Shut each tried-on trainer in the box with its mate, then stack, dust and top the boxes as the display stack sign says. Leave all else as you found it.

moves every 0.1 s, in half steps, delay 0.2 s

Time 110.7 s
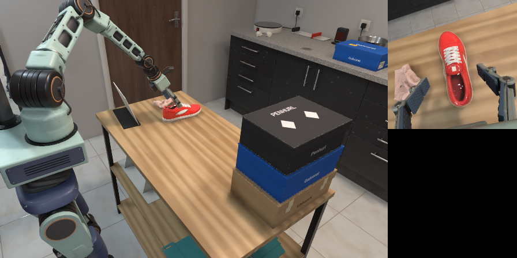C532 R477668578542586528555500417110e399549515

hold
hold
hold
R508512503500502500500
R515526506
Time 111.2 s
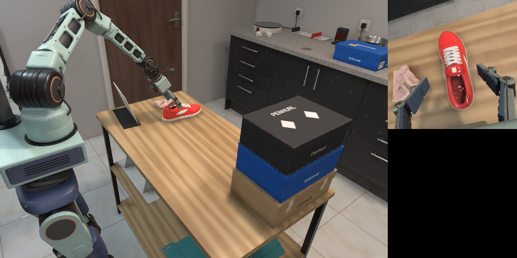C532 R478669578543586529555500417110e399549515

R518532505498502499500
R517530504500504500500
R514526505
R514524505501502498460
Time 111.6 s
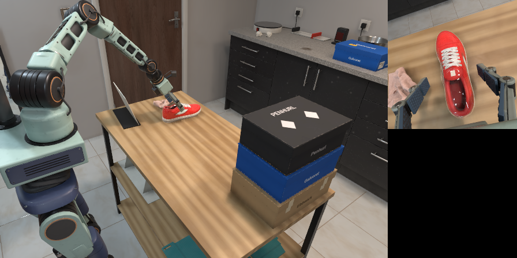C532 R481674579543586527554500416110e401555517

R511516502501502498460
R503506502500500500460
R500500500500500500460
R500500500500500500460
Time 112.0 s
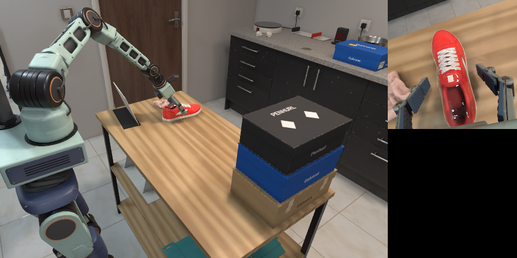C532 R483678580544586527552500415098e403559518

R500500500500500500460
R500500500500500500490
R500500500500500500490
R500500500500500500490
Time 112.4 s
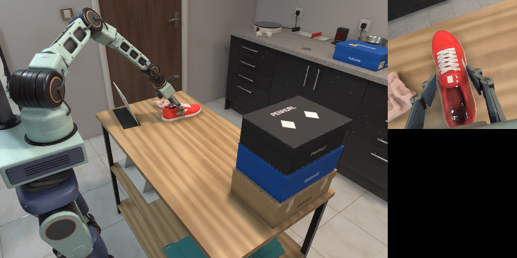C532 R483678580544586527552500415068e403559518

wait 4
R501464498
R502426497
R507400490
R513400477
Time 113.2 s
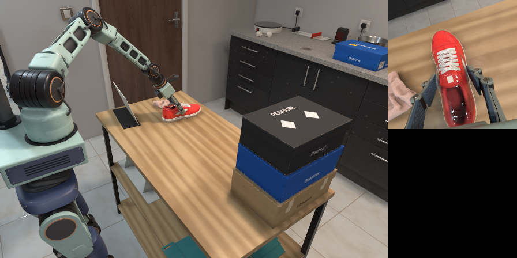C532 R483673579544586527553500415068e402553517

R523406463
R533412448
R542424435
R549434425500500500500e530436450
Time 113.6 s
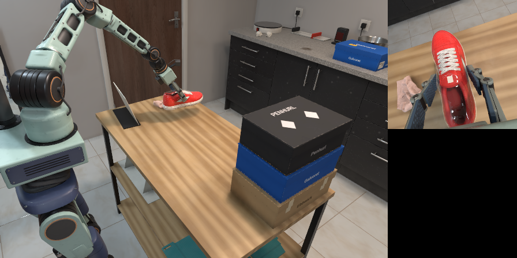C532 R487653573544586527553500415068e403537509

R551442419
R552446417
R553448415
R552446414498498499500
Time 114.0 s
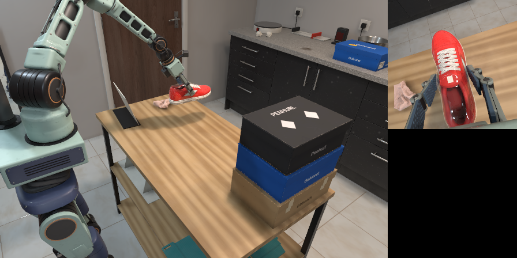C532 R497639557543586528553500415068e410524497

R552446414
R552448414
R553448415
R551448419500500500500
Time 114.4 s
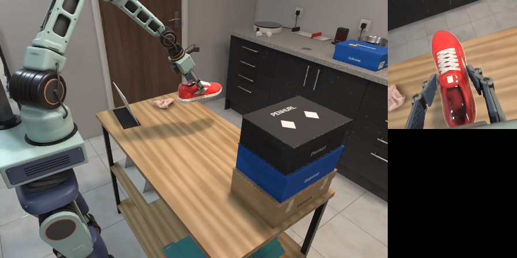C532 R508628538543586528554500416068e418514482

R552446417
R552446414
R552446414e513482453
R550446416e511486459
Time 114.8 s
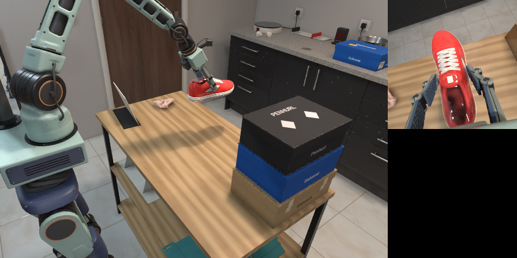C532 R520617520543586528554500416068e422508469

R553446415499498497500e513490460
R553448415
R550448416500500500500
R550446416
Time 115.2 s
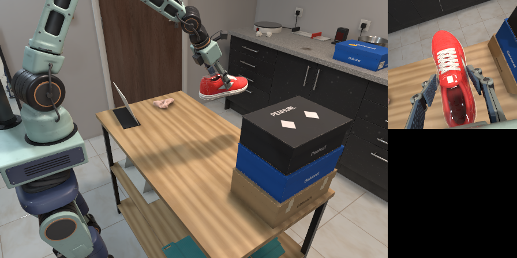C532 R533604500543586528555500417068e425505460

R550446416
R549450422
R539460437499500497500
R526472455
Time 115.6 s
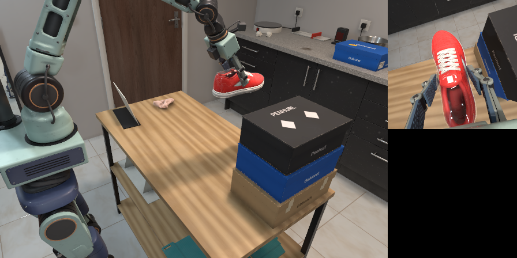C532 R542594484542586528555500417068e430505454

R513486477
hold
R499500502500500500500
hold
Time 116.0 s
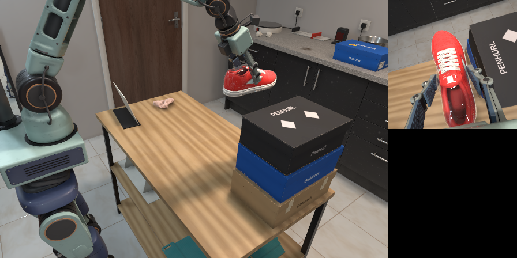C532 R547589476543586528555500417068e432506452

R503498495
R521498473
R541500448
R555500431
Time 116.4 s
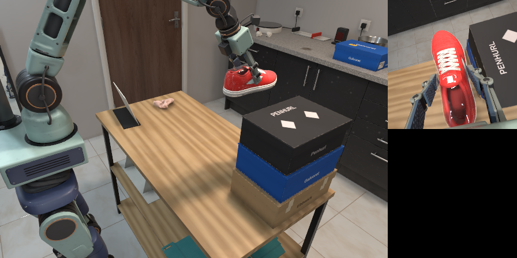C532 R548589475543586528556500417068e434507452

R558500426
R558498426
R558498426
R557500428
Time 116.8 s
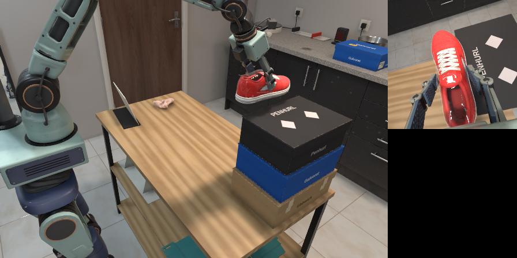C532 R560589460542586529556501417068e445513447

R556500429e555544472
R555502431499500497500e554548471
R549508439
R530520460
